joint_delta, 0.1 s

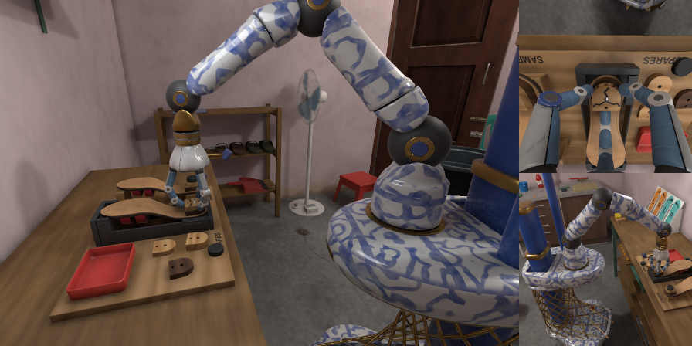R joints 25 36 25 95 -18 53 -70, 552 -56 75, 1 0 -100, 22 97 0, 42, tips 0 -28 146, 26 15 146, -25 14 146. Torso joints 478. Base. Camera 365 540 375, 3 -94 -35, -100 -3 -1

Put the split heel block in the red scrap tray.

R502492503496504511497482t500519492i476486488m524486487
